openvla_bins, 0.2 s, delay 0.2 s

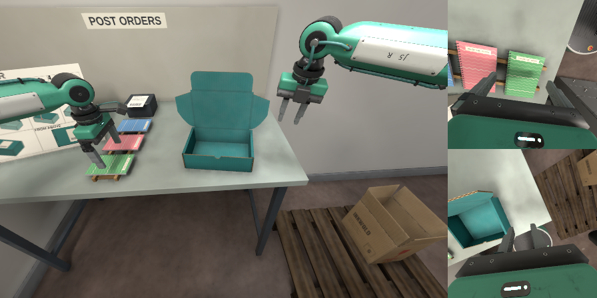R 192 -92 528, -6 68 73, 97 22 -13, 36. L -373 8 582, 1 75 66, 5 66 -75, 110. Base. Head 1 41. Camera 466, 0 -75 -66

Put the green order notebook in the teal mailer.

128 128 128 128 128 128 82 128 137 135 127 129 129 255 128 128 128 128 128
